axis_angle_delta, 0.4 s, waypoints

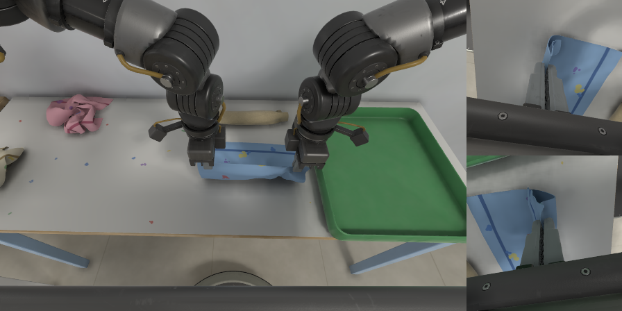R 410 -153 114, 0 0 -100, -100 2 0, 2. L 416 61 116, 0 0 -100, 100 -2 0, 2. Base. Head 0 55. Camera 122 0 567, 57 0 -82, 0 -100 0

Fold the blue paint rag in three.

right position: 2.6 -0.3 -0.5; rotation: -0.50 0.86 -0.03 0.1; gripper: 0.3
left position: 3.5 -0.3 -0.5; rotation: 0.97 0.17 0.17 0.1; gripper: 0.3
base: 0.0 0.0 0.0
head: 0.1 0.0
